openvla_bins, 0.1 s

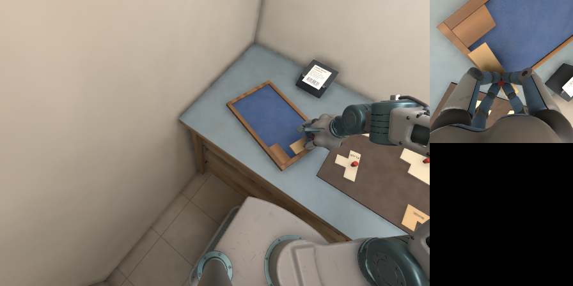R 344 -20 728, 1 13 99, 71 -70 8, 11, tips 0 -15 156, 15 0 156, 0 16 157, -15 0 157. Base. Camera 727, 0 -44 -90

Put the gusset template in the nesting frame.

127 130 133 128 127 127 1 128 128 128 128 128 128 128 128 128 128 128 128 128 128 128
